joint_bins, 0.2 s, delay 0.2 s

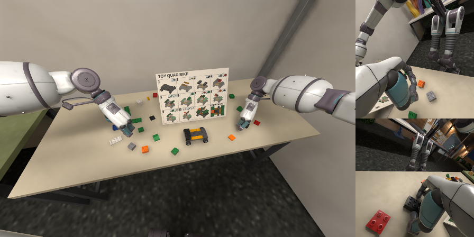R joints 108 46 -104 70 120 -90 -129, 701 -343 -2, 0 0 -100, -85 53 -1, 28, tips 24 24 133, 25 91 133, 9 54 91. L joints 127 75 -113 121 121 -64 -80, 491 280 135, 1 0 -100, 39 92 0, 0, tips 23 -50 131, 30 -64 134, 9 -55 80. Torso joints 419. Base. Head 6 51. Camera 216 9 606, 63 7 -77, 11 -99 0

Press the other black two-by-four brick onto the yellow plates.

129 128 128 128 128 127 128 62 128 128 128 128 128 128 127 128 130 128 128 128 128 128 128 128 1 128 127 127 128 130 127 128 129 131 128 128 128 128 128 128
